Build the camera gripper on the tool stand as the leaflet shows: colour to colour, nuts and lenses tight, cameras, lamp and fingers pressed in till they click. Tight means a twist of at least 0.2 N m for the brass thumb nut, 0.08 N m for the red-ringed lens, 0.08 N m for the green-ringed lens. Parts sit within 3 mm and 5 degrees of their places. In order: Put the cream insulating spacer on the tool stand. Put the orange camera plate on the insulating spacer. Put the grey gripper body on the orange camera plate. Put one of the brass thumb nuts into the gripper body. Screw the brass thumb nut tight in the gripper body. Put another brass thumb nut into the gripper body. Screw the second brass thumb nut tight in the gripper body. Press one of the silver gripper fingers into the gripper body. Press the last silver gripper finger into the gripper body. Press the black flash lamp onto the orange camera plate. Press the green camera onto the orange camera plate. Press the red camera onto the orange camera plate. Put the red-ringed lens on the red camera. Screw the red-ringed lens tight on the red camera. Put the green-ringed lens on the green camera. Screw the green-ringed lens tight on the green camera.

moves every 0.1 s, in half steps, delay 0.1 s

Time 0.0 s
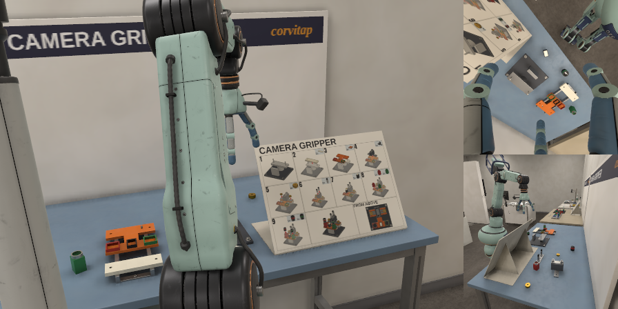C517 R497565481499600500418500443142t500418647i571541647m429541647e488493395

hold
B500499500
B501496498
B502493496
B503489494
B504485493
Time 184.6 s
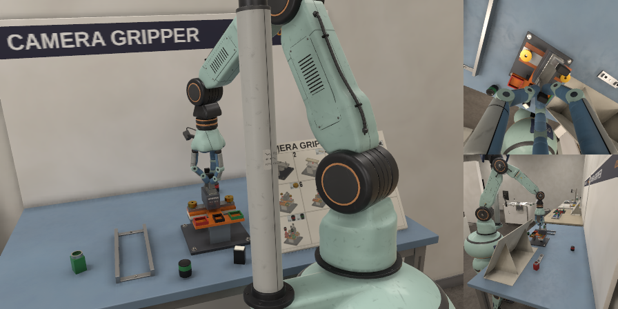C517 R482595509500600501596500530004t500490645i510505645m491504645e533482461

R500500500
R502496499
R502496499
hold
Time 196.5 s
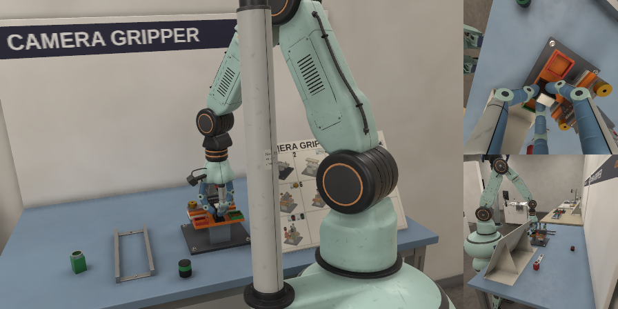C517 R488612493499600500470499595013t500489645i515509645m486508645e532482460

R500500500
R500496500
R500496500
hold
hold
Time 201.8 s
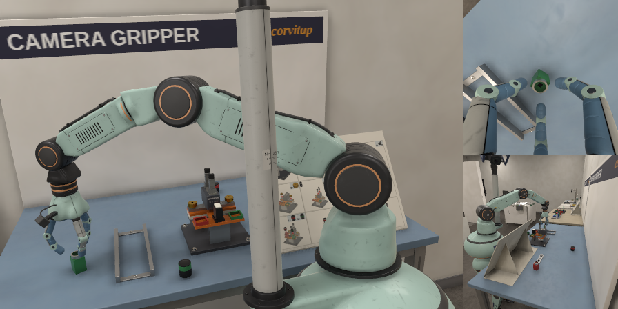C517 R398623467500600499433500575051t500467647i529517646m471517646e477529451

R502528499t500505500i496498500m504498500
R500530500t500505500i496498500m504498500
R500524500t500505500i496498500m504498500
R500518500t500505500i496498500m504497500
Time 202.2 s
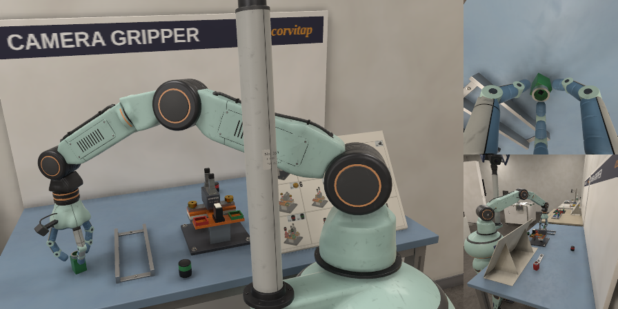C517 R398629467500600499436500576039t500474647i525515646m476515646e476532452

R500512500t500505500i497498500
Rt500505500i497498500m504497500
Rt500505500i497498500m504498500
Rt500502500i496498500m501499500
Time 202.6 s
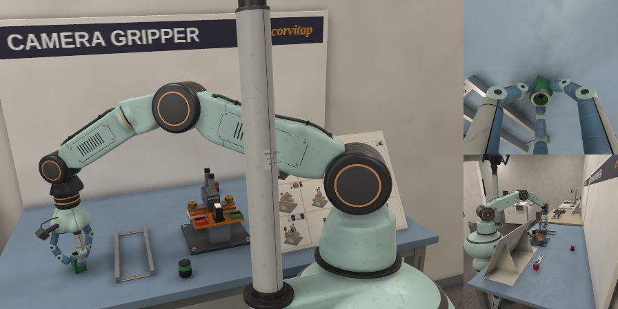C517 R398630467499600499435500576031t500479647i521513647m479512647e476532452

Rt500504498i495497498m505497498
Rt500511494i486492493m514492493
Rt500517491i480488488m521488488
R500500500t500513494i484491492m517491491
Rt500511495m516491492
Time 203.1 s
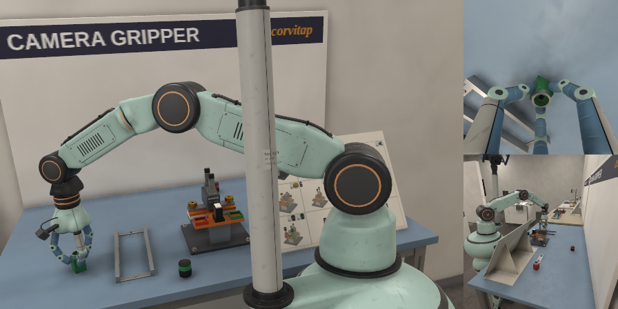C517 R398631467499600499435500576027t500481645i520511645m480511646e476532452

R500496500
R500492500
R500486500
R500480500
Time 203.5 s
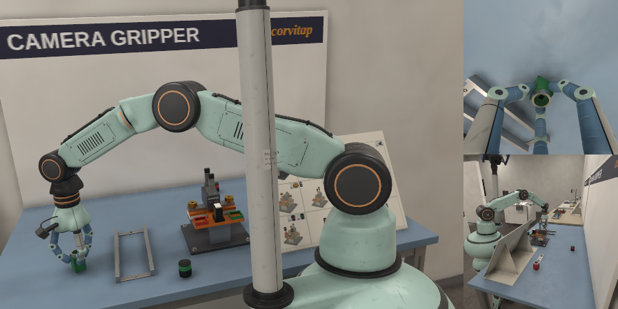C517 R398629467499600499435500576027t500481645i520511646m480511646e476532452

R500474500
R500472500t500512495i483491492m517491492
R500478500t500514494i481490490m520490490
R500486500t500516492i479488488m522488488
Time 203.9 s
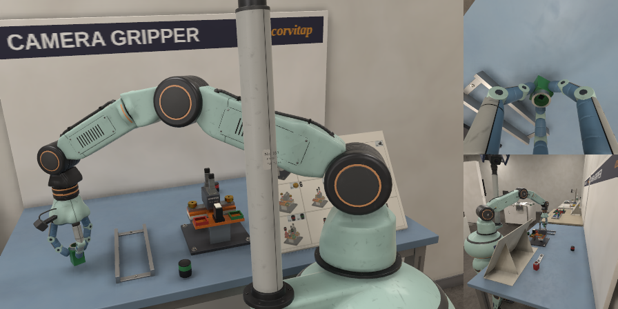C517 R398624467499600499435500576027t500481646i520511646m480511646e477529451

Rt500517492i478488488m523488487
hold
hold
R504494501
R511488503500496500500
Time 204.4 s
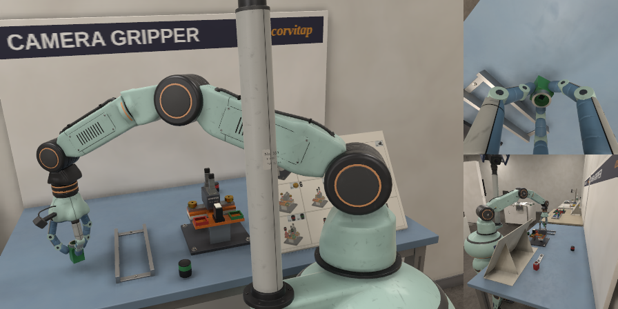C517 R398623467499600499435500576026t500482645i520511645m481511645e478528451

R527482507500490500500
R545478513499486498500
R563472520499480498500
R577470525500476500500
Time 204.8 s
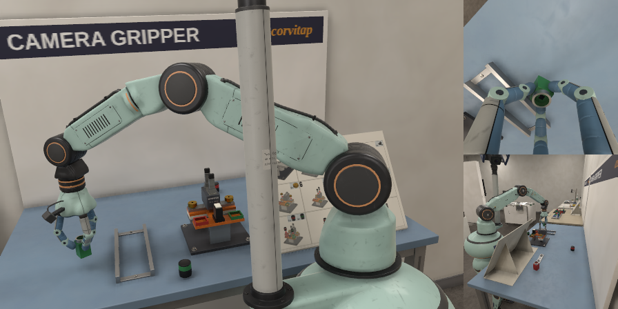C517 R405619469500600499429500571026t500482645i520511645m481511645e484518453

R588466528500470500500
R595464530499468498500
R597462530499468498500
R597462530499468498500
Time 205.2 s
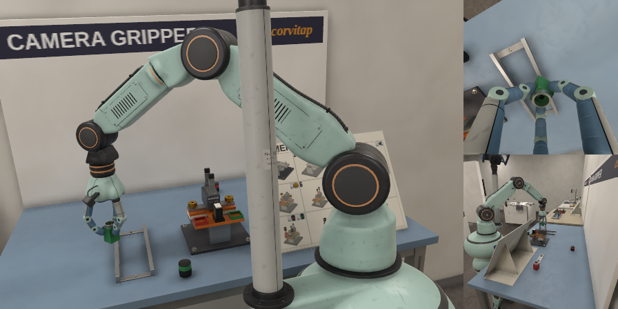C517 R425612475499600499415500553026t500482645i520511645m481511645e498501456

R600462531499468498500
R597464530499468498500t500516492i477488487
R595464530499468498500
R597464530499468498500
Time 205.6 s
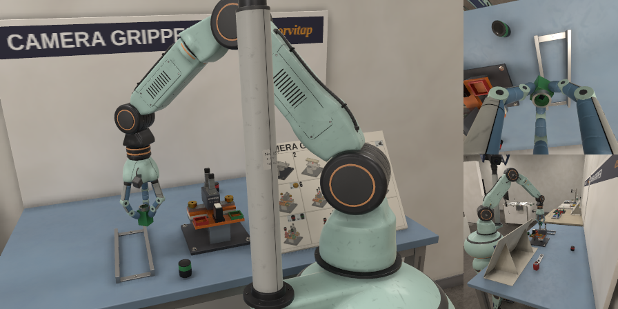C517 R446604482499600499405499531026t500482645i520512645m481511645e514489456

R600462531499468498500
R597462530499468498500
R598462532499468498500
R598464532499468498500
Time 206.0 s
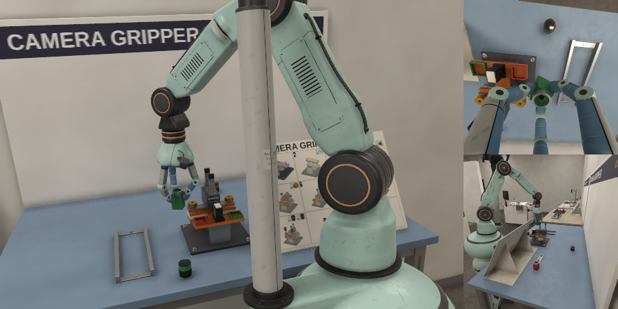C517 R468596489499600499400499507026t500482645i520512645m481511645e531480454

R597470530501468498500
R598478532501468498500
R593504529499470498500
R582530526499474498500
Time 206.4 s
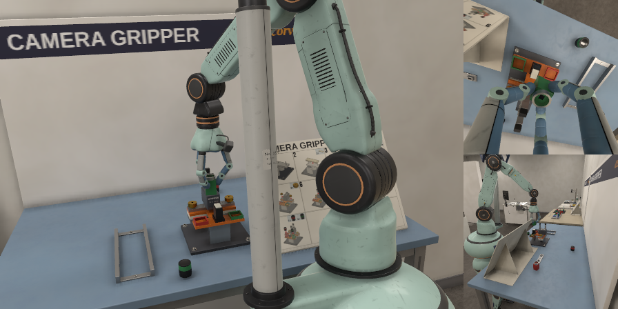C517 R489591495499600499402499483026t500482645i520512645m481511645e543476450

R555550518499482498500
R530560511499490498500
R510554506
R502544501502498499500
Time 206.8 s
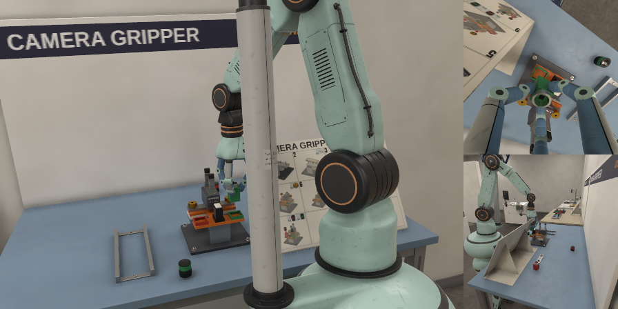C517 R500602499499600498404499471026t500482645i520512645m481511645e541478456

R500530500
R500516500
R500506500
R500502500t500515492i477489487m523488487
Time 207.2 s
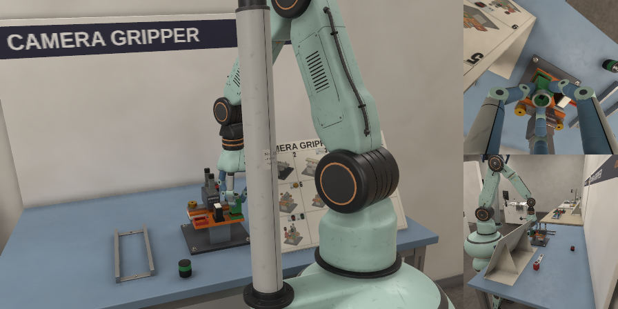C517 R500607499500600499404499471026t500482645i520512645m480511645e539479458

hold
hold
R501504502501498502500
R501508502
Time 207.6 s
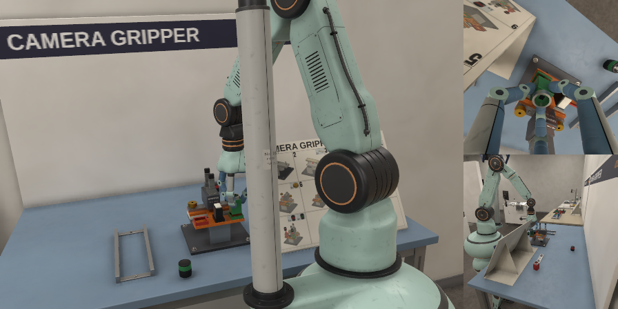C517 R500608499499600499404499470026t500482645i519512645m480511646e539479458

R500510500501498502500
R500510500
R500508500
R500506500
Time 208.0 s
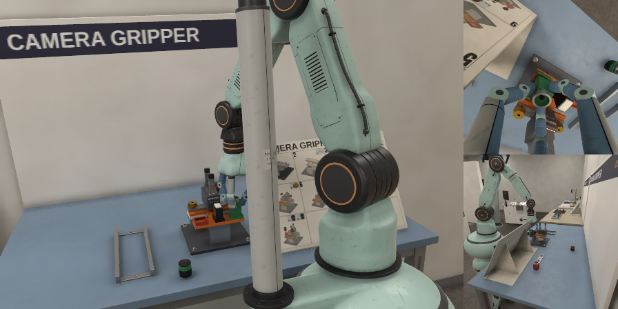C517 R500610499498600499405498469026t500482645i519512645m480511646e538480460

hold
hold
hold
R500502500t500523487i468483478m533483478
R500504500t500526485i465482474m536482474
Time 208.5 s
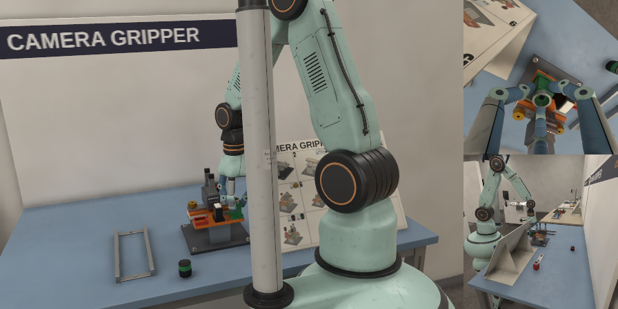C517 R500611499498600499405498469026t500482645i519512645m481511645e538480460

R500506500i464481473m536481473
R500506500
R500508500t500525485
R500512500
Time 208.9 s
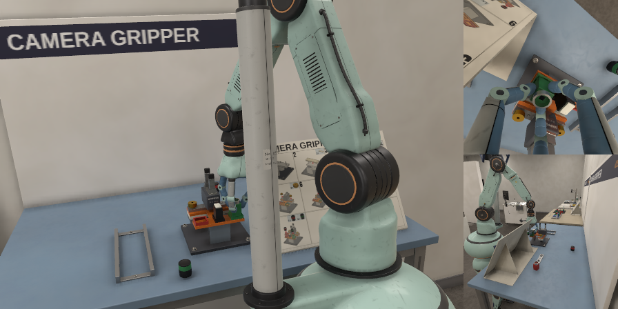C517 R500611499498600499405498469025t500483645i519512645m481511645e537480460

R498514501
R498516501
R498518501t500526484i467480475m534480474
R498520501
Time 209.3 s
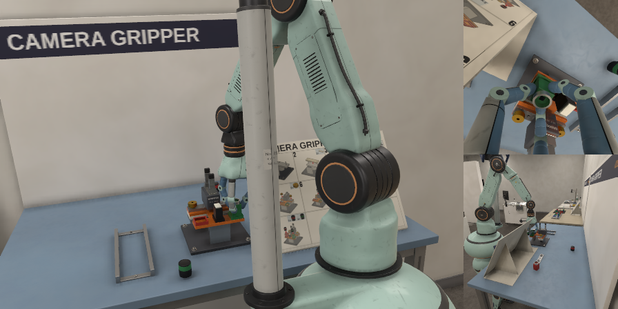C517 R500612499498600500405498469024t500483645i519511645m481511645e537481461

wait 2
R498512501
R498506501
R498500501
R498496501500502500500
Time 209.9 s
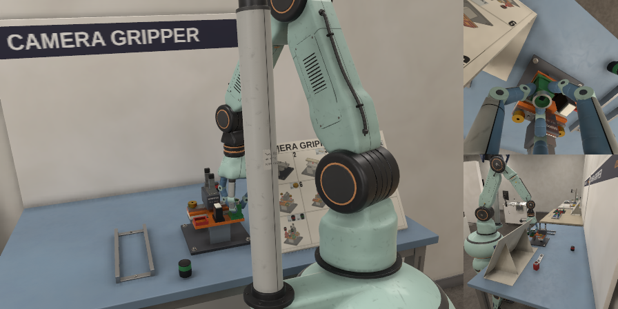C517 R500612499498600499405498469024t500483645i519511645m481510645e537481460

R498494501
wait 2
Rt500514493i481489490m519489490
Rt500501500i499500500m501500500
Rt500498500i502501500m498501500
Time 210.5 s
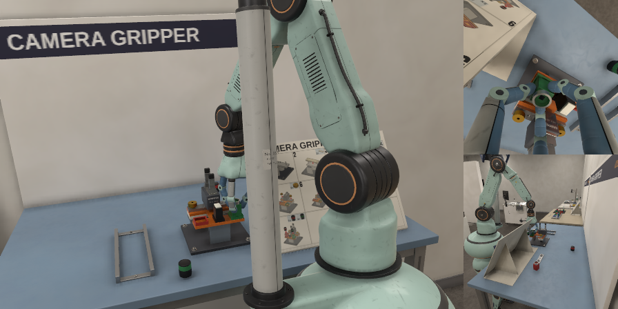C517 R500611499498600499405498470026t500482645i520511646m480510646e537480460

R500498500t500497500i503502500m497502500
Rt500492500i505503500m495503500
Rt500490500i505504500m494504500
Rt500492501m497503501
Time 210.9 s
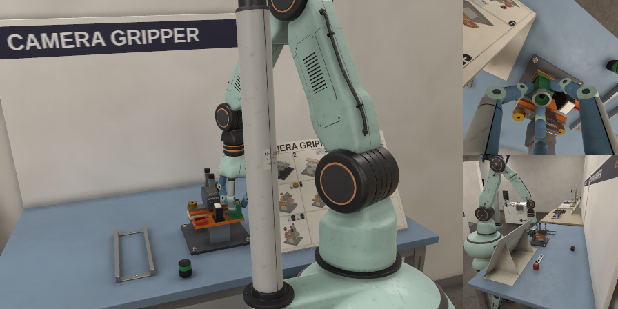C517 R500611499498600499405498470039t500474646i525514646m475513646e538480460

Ri501501501
R500500500
R498498499500502500500
R496492499
R498486499500502500500
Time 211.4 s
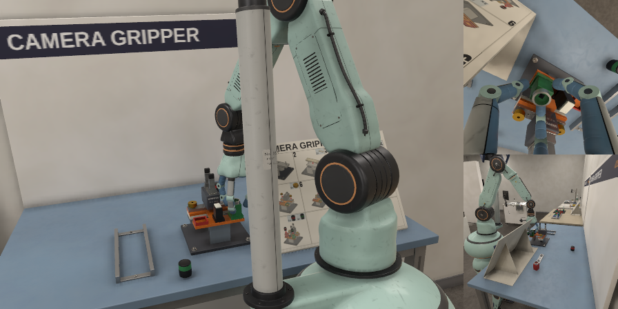C517 R499611499498600499404498471044t500470647i526515647m474515647e538480460

R500476500
R500462500
R500442500500510500500
R500426500500528500500
